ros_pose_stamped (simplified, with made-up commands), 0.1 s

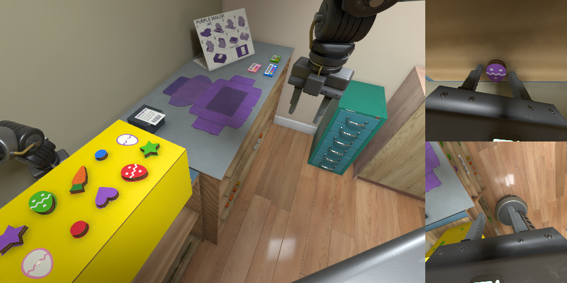R 436 -364 349, 0 0 -100, -81 -59 0, 50. L 720 369 29, 34 16 -93, -43 90 0, 58. Base. Head -18 47. Camera 126 -25 674, 65 -21 -73, -31 -95 0
right_pose: {position: {x: 0.4365, y: -0.3645, z: 0.3493}, orientation: {x: 0.891, y: -0.454, z: 0.000, w: 0.001}}
right_gripper: {position: 0.0500}
left_pose: {position: {x: 0.7200, y: 0.3689, z: 0.0289}, orientation: {x: -0.216, y: 0.957, z: 0.043, w: 0.187}}
left_gripper: {position: 0.0583}
base: {forward: 0.0000, left: 0.0000, turn_left: 0.000}
head: {pan: -0.316, tilt: 0.817}

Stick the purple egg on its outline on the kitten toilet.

right_pose: {position: {x: 0.4365, y: -0.3645, z: 0.3492}, orientation: {x: 0.891, y: -0.454, z: 0.000, w: 0.001}}
left_pose: {position: {x: 0.7202, y: 0.3688, z: 0.0287}, orientation: {x: -0.216, y: 0.957, z: 0.043, w: 0.188}}
left_gripper: {position: 0.0373}
